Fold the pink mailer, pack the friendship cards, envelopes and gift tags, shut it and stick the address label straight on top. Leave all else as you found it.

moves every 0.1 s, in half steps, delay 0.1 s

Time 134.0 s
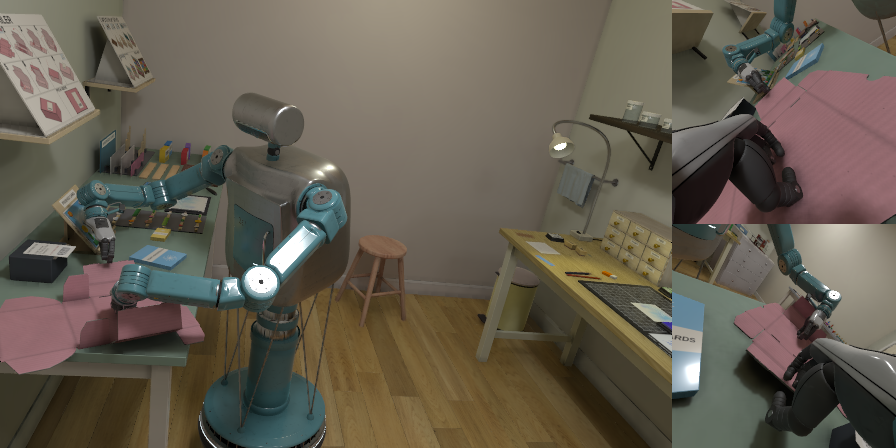C520 R357687603510598484555481418011t517528606i517565607m506543574e369658689 L393694542490599512559515421010t518471606i518435608m506456574e478651530

R507502489
R507504489496500498500 Lt499503503
R508508488496500498500 Lt498503503
R509516485496500498500
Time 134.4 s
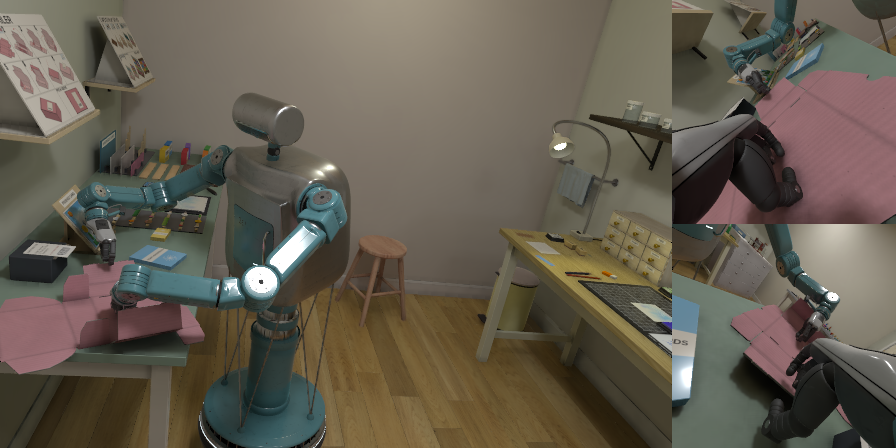C520 R359688601512598482554478419025t517519606i516575607m506543574e369660688 L393694542490599512559515421010t518471606i518435608m506456574e478651530

R512524483495500497500
R513526482
R512518480498500497500
R513508477
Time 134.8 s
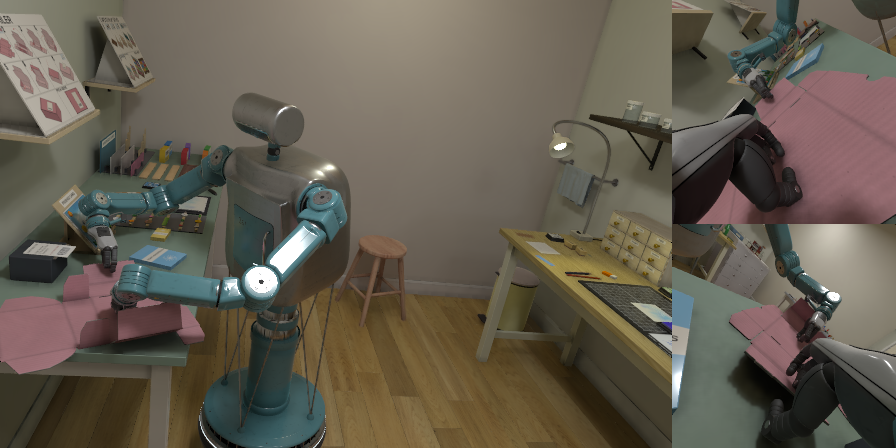C520 R362692597514597479554475420026t517519606i516575607m506543574e371662687 L393694542490599512559515421010t517471607i518435608m506456574e478651530

R515502478
R515498478
R510486484 Lt499504502
R504476489497500500500
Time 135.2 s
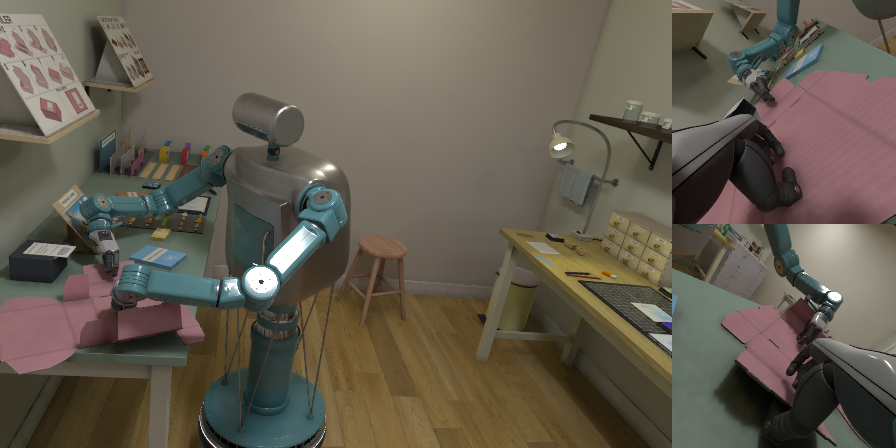C520 R365692593514597479554474420026t517519606i516575607m506543574e372664684 L393694542490599512559515421010t517471607i518435608m506456574e478651530

R507472489
R509472485501500502500
R512474480508498504500
R514478479509496505500
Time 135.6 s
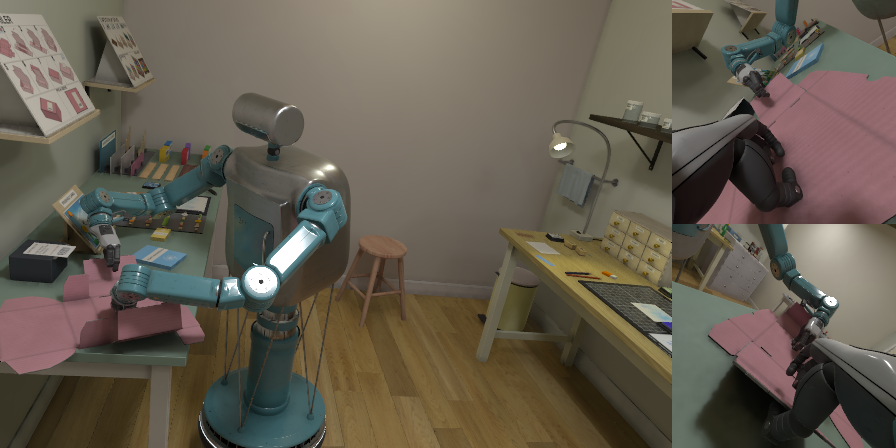C520 R366686590514597479554475420026t516518607i516575607m506543574e371663682 L393694542490599512559515421011t517471606i518435608m506456574e478651530

R508486484507498505500
R502496493
hold
Rt499500500 Lt499503502
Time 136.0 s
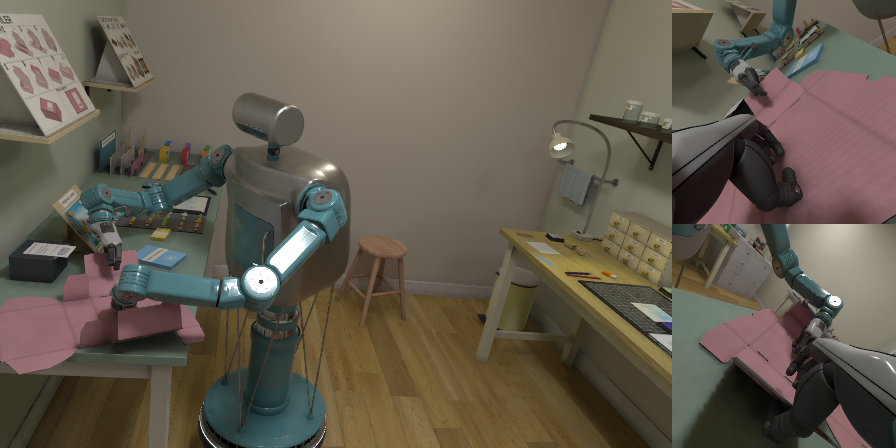C520 R368684588511598483556480419026t516518607i516575607m506543574e369661678 L393694542490599512559515421011t517471606i518435608m506456574e478651530

Ri500497500
R497498500i501495500 Lt499503501
R498496501499498498500i500495500
R498492501i500495500
R497492502i500495501 Lt499502501
R496492501t501500500i501495500
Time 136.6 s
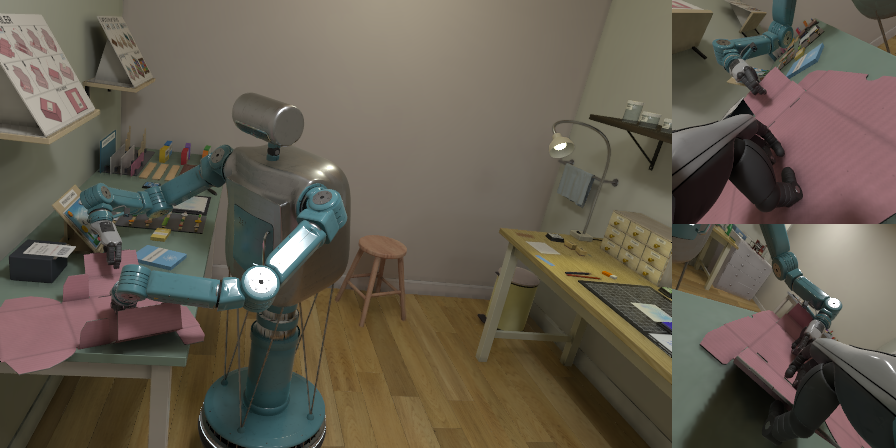C520 R368683588512598483556479420023t516518607i517570607m506543574e368661678 L393694542490599512559515421010t517471605i518435608m506456574e478651530

R498492501i501495500
R498492501i501495500
R497492502i500495500 Lt499502501
R497494502499500498500i500495500
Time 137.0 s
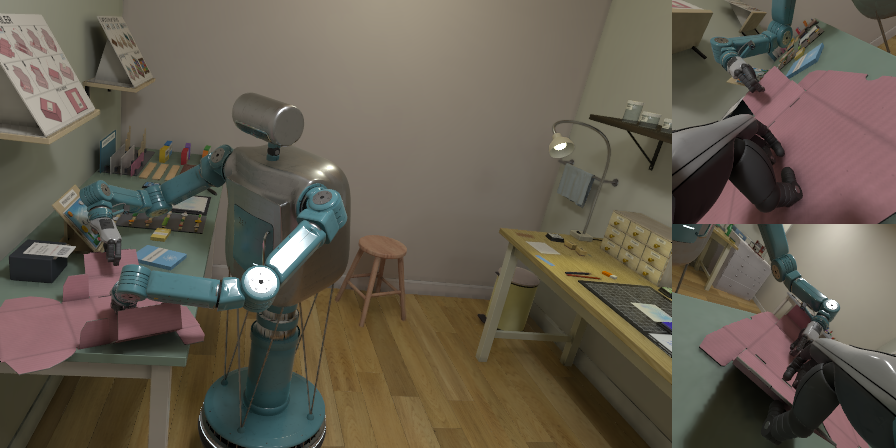C520 R367681589512598483556479420020t517518607i518564608m506543574e368660678 L393694542490599512559515421010t517471605i518435608m506456574e478651530

R500492500i501495500 Lt499502500
R505486493504500502500i501495500
R510478484509500505500i501495500 Lt499503501
R519466472513500510500i500495500
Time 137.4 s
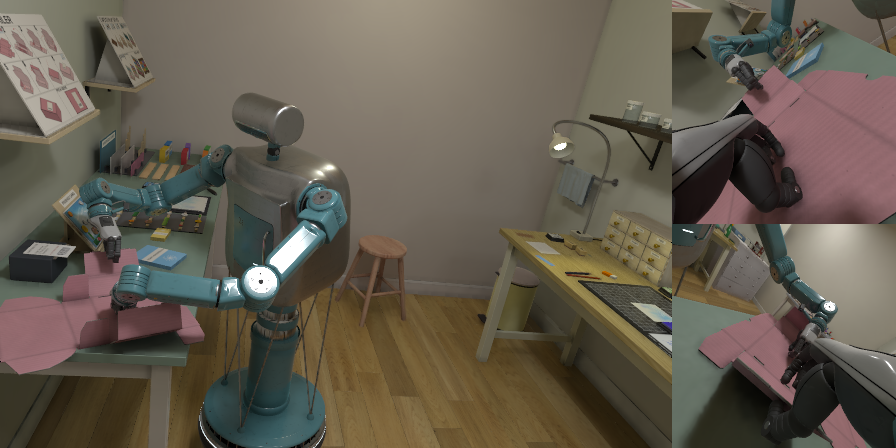C520 R368679589512598483556479420017t517518607i519557608m506543574e367660677 L393694542491599512559515421011t517471605i518435608m506456574e478651530

R524458463516500513500i500495500
R531456455517500512500t500506499i500497498m500500499
R535462451517500512500t501514496i502492493m500500497
R537474447517500512500t501520494i503487489m500500497
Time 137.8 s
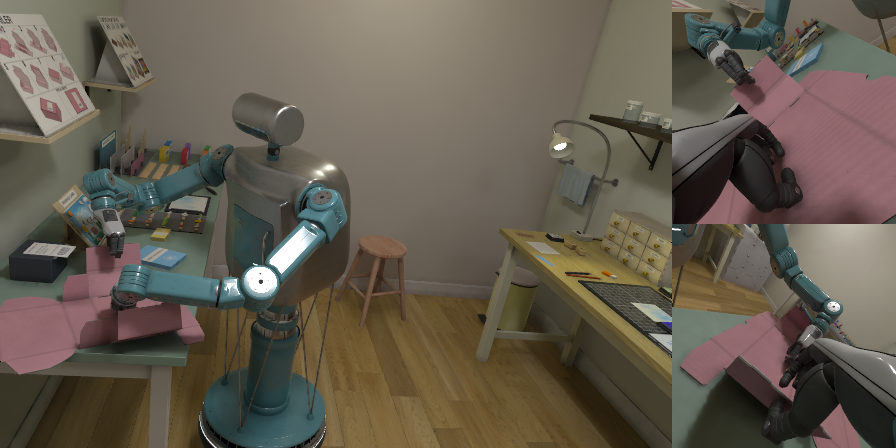C520 R372671582504600494557493418014t517519607i519552608m506543574e364655666 L393694542491599512559515421011t517472605i518435608m506456574e478651530

R539486443517500512500t502518493i503487490m500500497 Lt500503501
R541494442518500513500t502515495i503488494m500500497
R539500443516500513500t502518492i503485491m500500497 Lt500503501
R526506462511500507500t502518490i503484489 Lt500503501
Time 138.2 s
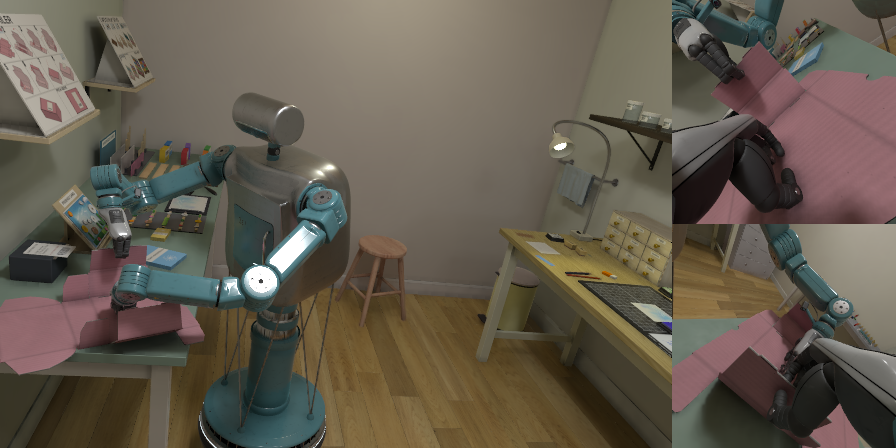C520 R380666571495600507557509419000t517531606i520547604m506544572e364649648 L393694542490599512559515421012t517473605i518435608m506456574e477651530

Ri504484486m500500497
Ri504483485m500500497
Lt500503501
R497508500499500498500t503516490i504484486m500500498 Lt500506501i499497500
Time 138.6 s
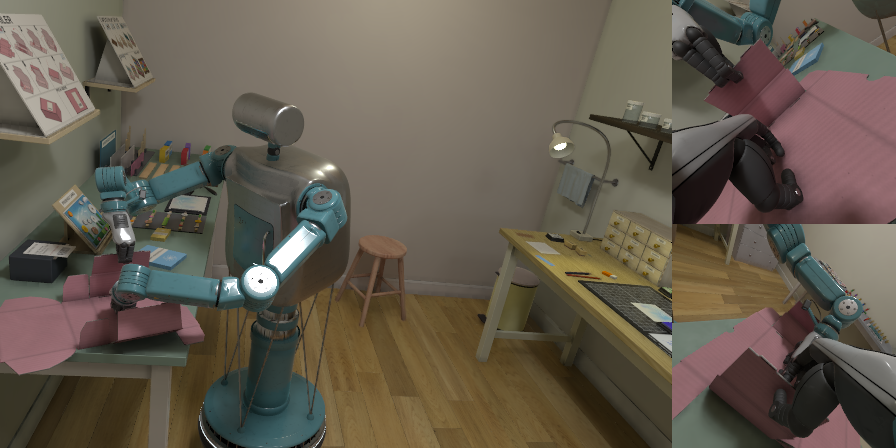C520 R383665567491599512557515419000t517533608i520547606m507544567e366646641 L392694542491599512559515421013t517473605i518435608m506456574e477651530

R489508512493500495500t501507495i502492494m500500499 Lt499514502i499491500
R477508529487500490500t500499500i500499500m500500501 Lt499516503i499491500
R467510542483500485500i500501500 Lt499515503
R467508545482500484500t500498500i500501500 Lt500513501
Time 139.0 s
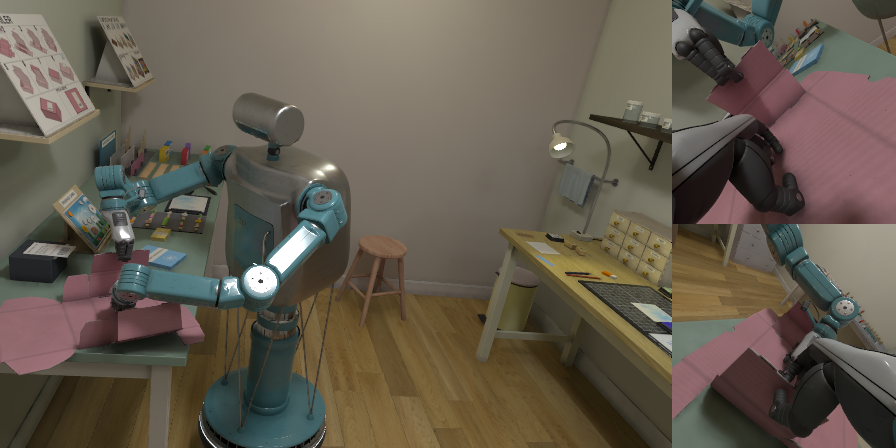C520 R381665569493599508557510418000t517533608i520548607m507544566e365648646 L392693543490599512559515421022t516479606i517427608m506456574e477651530

R470508536483498485500t500497500i500502501
R475508530486498488500t500495501i499504501
R479508525488500492500t500491500i498514501m500499503 Lt501507499
R482506522489500493500t499489499i498519500m500498504 Lt502507498
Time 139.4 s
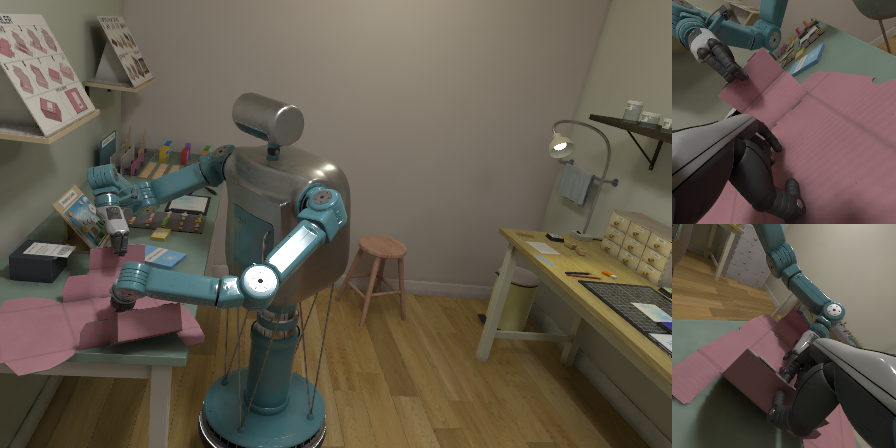C520 R376666577503600496558495418003t517529608i520550608m507544567e364653659 L392693543490599512559515421028t515484608i516425608m506456574e477651530

R489510532489500493500t498486501i498521500m500499504 L505512493
R502512547487500490500t498490503i498514500m500500504 L505504496
R528512557491500492500t499495501 L504490502t503507499
R559510558t500501499 L502474506
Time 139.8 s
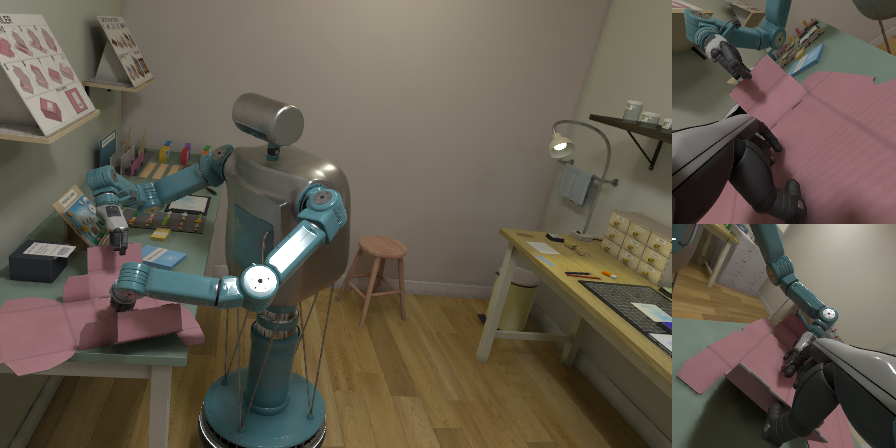C520 R374668584509599487557484419029t516514609i517573608m507543572e365656670 L392693542491599511559515421030t516486608i516425608m506456574e477651530

R580508556503500500500t500503497 L501460507t501499499
R583506556504500502500t501504497m500500501 L500456510t499494498e503480488
R566496544t501504498 L513446510t498493498
R542484530503500500500 L533432507500502500500t498495499
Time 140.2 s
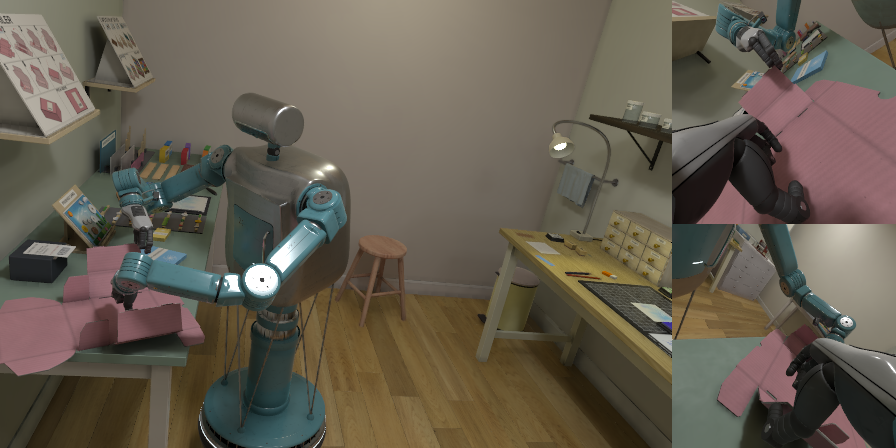C520 R389670596509599486557484419028t516516607i516575608m507543574e368659683 L393686544490599512559516421031t518487608i516425608m506456574e478649528

R520472515 L549422504
R504466505 L558422502502504499500
R494464499 L561422503502504499500t500499500
R492464499 L561422503
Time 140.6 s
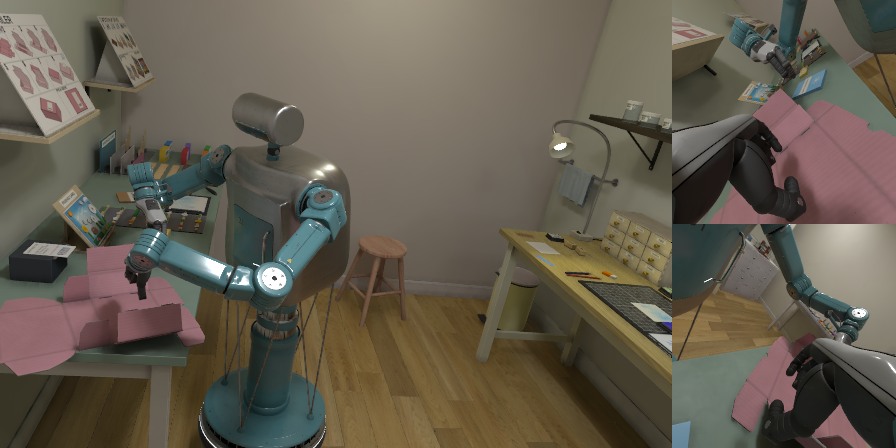C520 R395665600508599487556485419026t516518607i516575608m507543574e367657684 L402670545491599512558515420026t516482607i516425608m506456574e486645522

R494472499 L542444502500502500500
R497488500 L518476501
L503498500502502499500
hold
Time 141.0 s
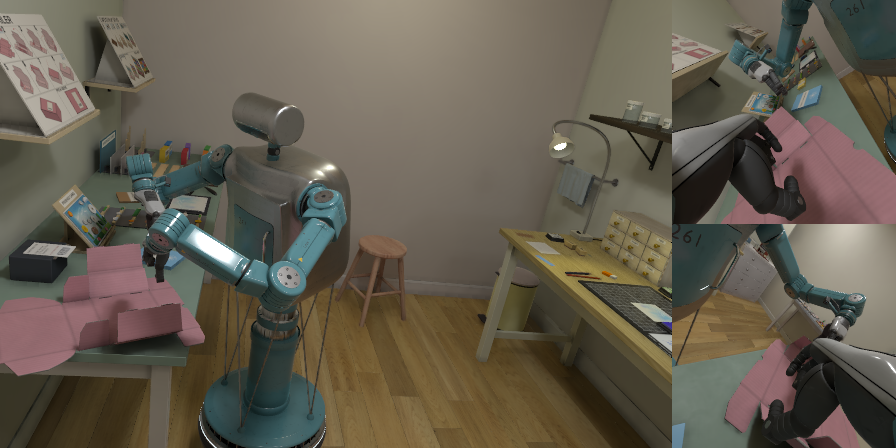C520 R394659600509599488557485419026t516519607i516575608m507543574e365655682 L411659545490599512557515419025t516481607i516425608m506456574e492641518

hold
hold
hold
R498500501
hold
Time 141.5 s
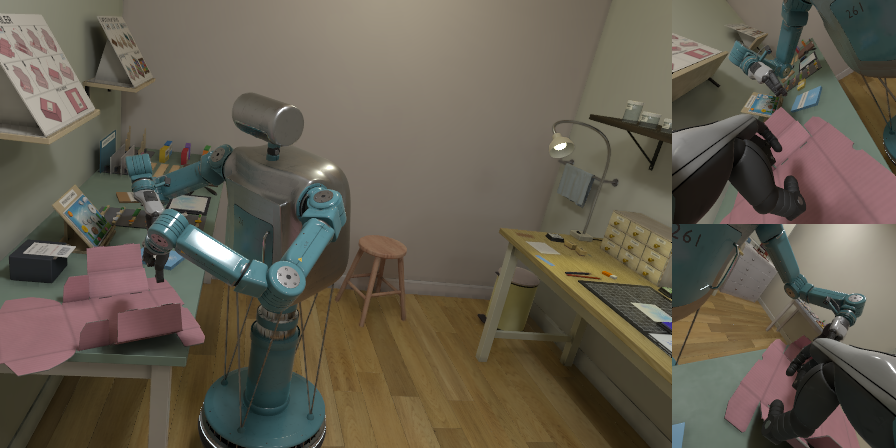C520 R394659600509599488557485419026t516519607i516575608m507543574e365655682 L411659545491599513557516419025t516481607i516425608m506456574e491641518

hold
hold
B499502498
B495511491
B488524479
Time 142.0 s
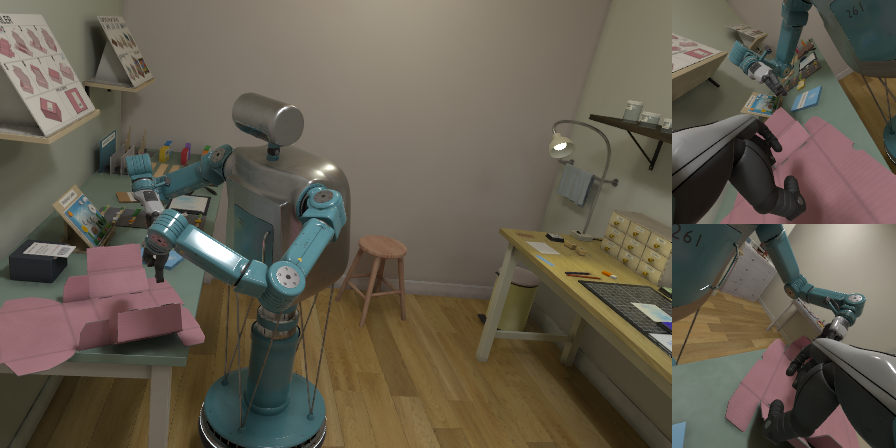C520 R394659600509599488556485419026t516519607i516575608m507543574e365655683 L411659545491599513556516419025t516481607i516425608m506456574e491641518

L504498499 B482537467
B478545460
B478547458
R502500499 B480543462
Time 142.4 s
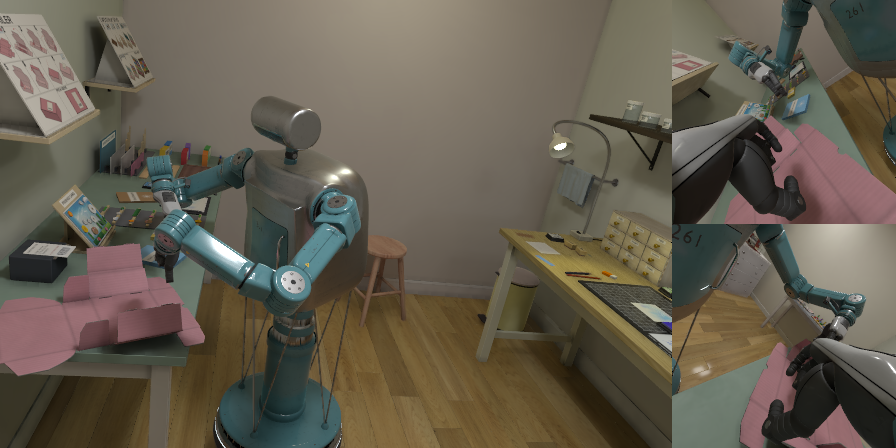C520 R407659604507599487548485413026t516519607i516575608m507543574e384655688 L418659547492599514548516413025t516481607i516425608m506456574e495641513

B485532471
B492517484
hold
hold
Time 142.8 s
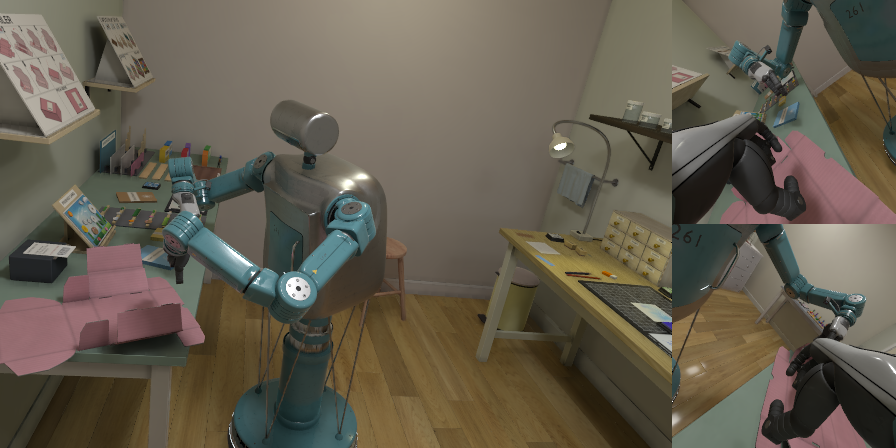C520 R417659605506599486541485410026t516519607i516575608m507543574e403655691 L424659548493599514541516410025t516481607i516425608m506456574e498641507

hold
hold
hold
hold
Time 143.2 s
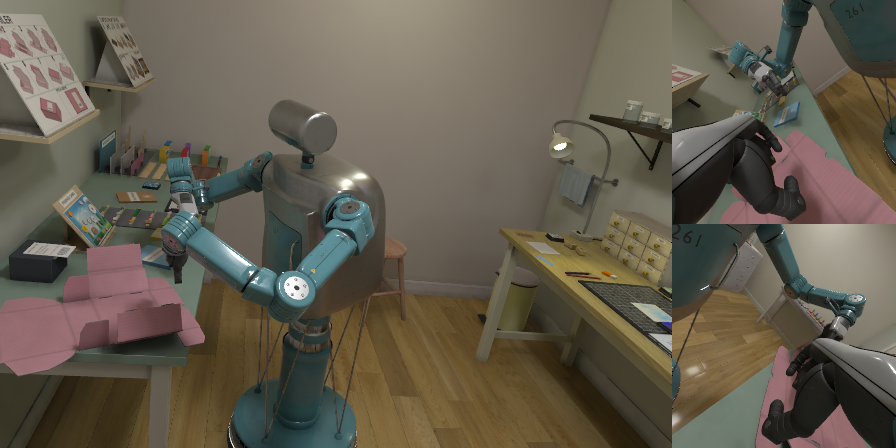C520 R416659605506599486541485410026t516519607i516575608m507543574e402655691 L423659548493599514541516410025t516481607i516425608m506456574e498641507

hold
Le493518511
Le486536524
Le482542532
Le479540535
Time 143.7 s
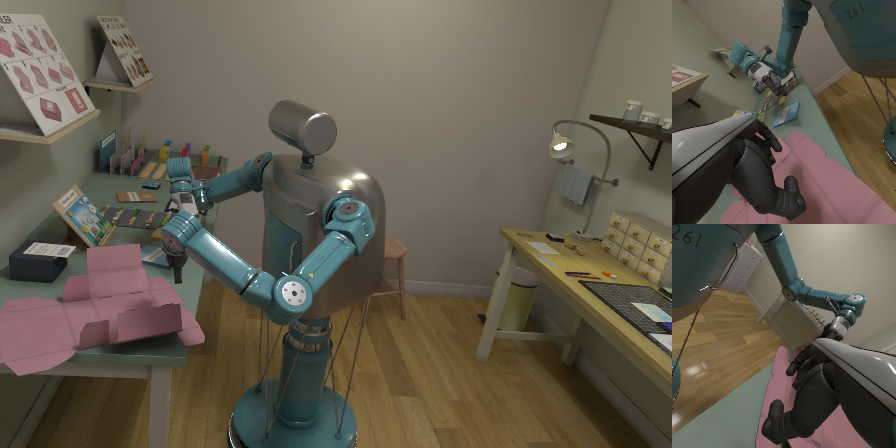C520 R416659605506599486541485410026t516519607i516575608m507543574e402655691 L423659548493599514541516410025t516481607i516425608m506456574e497645510

Le479538537
Le482530529
hold
hold
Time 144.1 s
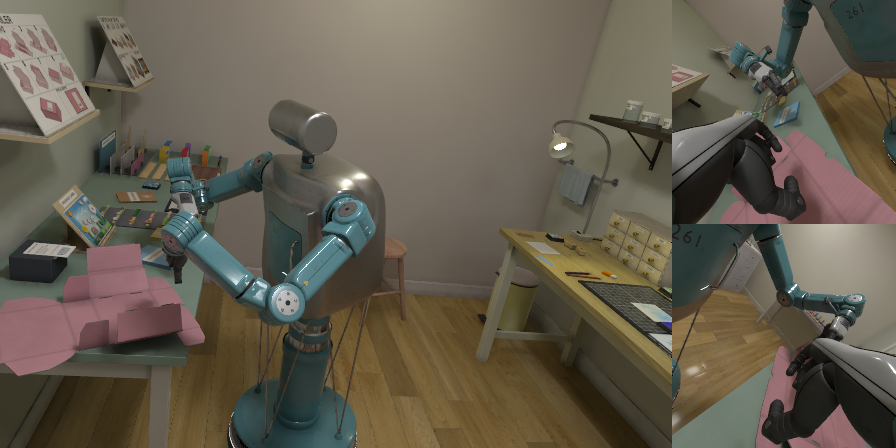C520 R416659605506599486541485410026t516519607i516575608m507543574e402655691 L423659548493599514541516410025t516481607i516425608m506456574e493653517

hold
hold
R473508491500492500500 L531508478500492500500
R445514482500486500500 L562514453500486500500
R434518478500482500500 L578518440500482500500
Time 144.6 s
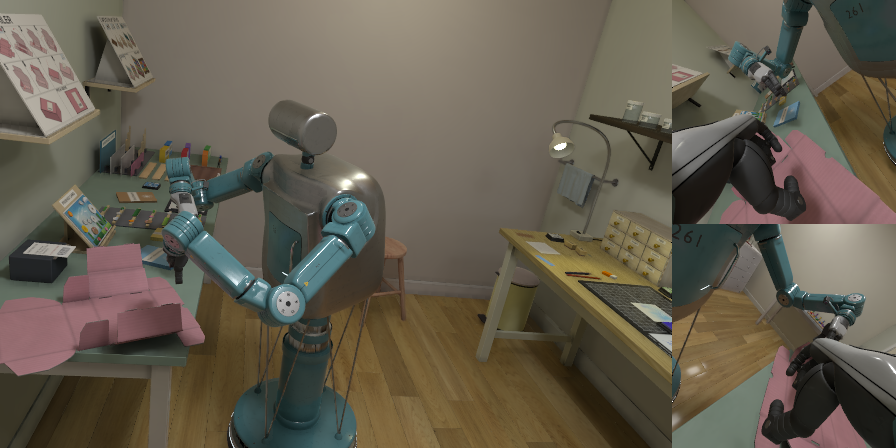C520 R414660605507599486543485411026t516519607i516575608m507543574e402655690 L425659547493599514543516411025t516481607i516425608m506456574e495654516

R435522480500482500500 L575522443500482500500
R441538483500484500500 L564538452500486500500
R449554484500488500500 L549556459502488499500
R464576490 L525576470
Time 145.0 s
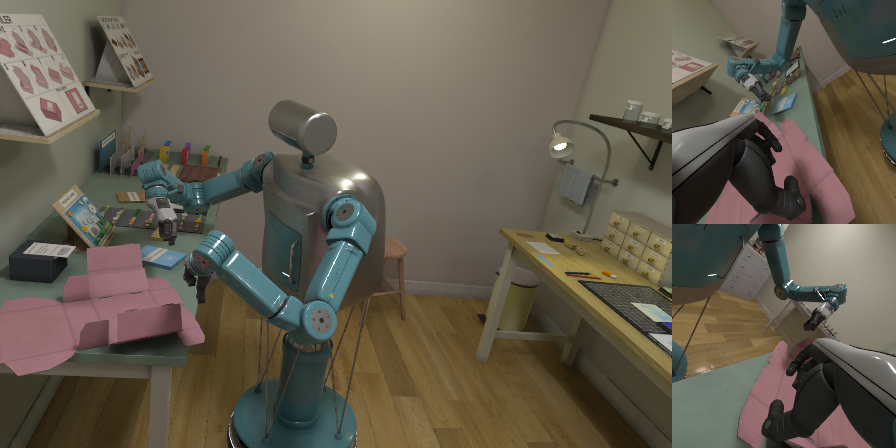C520 R401665601509599487554484417026t516519607i516575608m507543574e400655684 L440665535491599513554516417025t516481607i516425608m506456574e514659511

R479588493 L505590483499498498500
R488594497 L494594489
R490588497 L494588492
R493556498 L496556495
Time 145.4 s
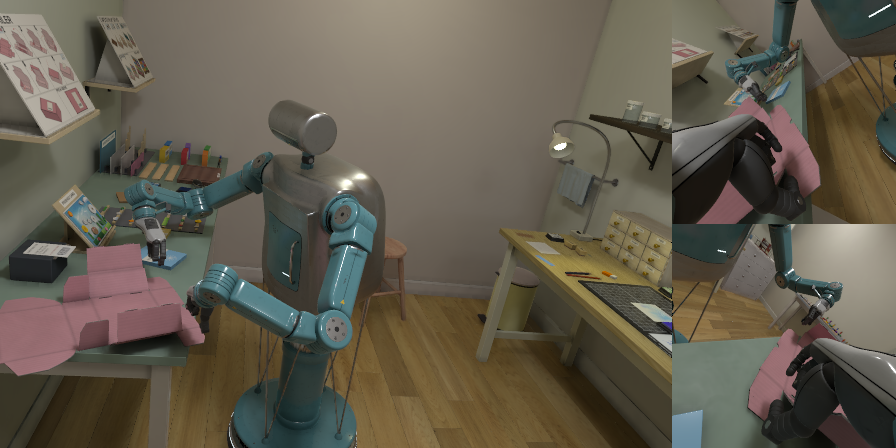C520 R395683599510599488556484419026t516519607i516575608m507543574e404660683 L443683530491599513556516419025t516481607i516425608m506456574e522665513

R497522500 L499520498
hold
L500500500
hold
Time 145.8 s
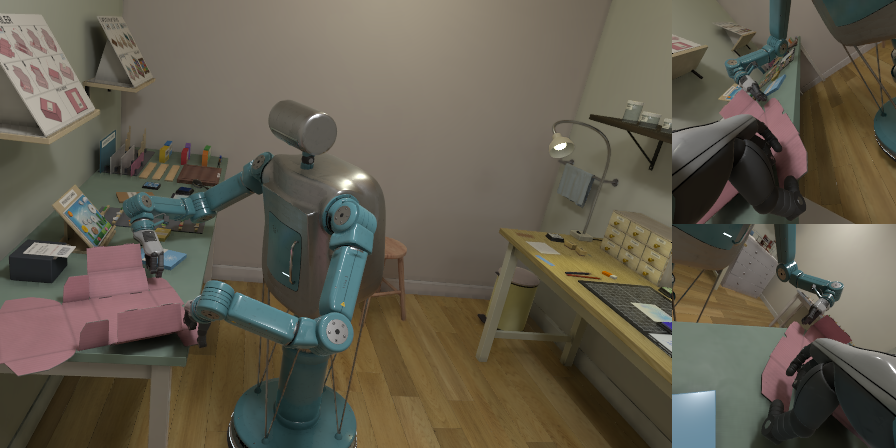C520 R394690599509599487556484419026t516519607i516575608m507543574e405662683 L442690529491599513556516419025t516481607i516425608m506456574e523667515

hold
R500498500
L498498501
hold
hold
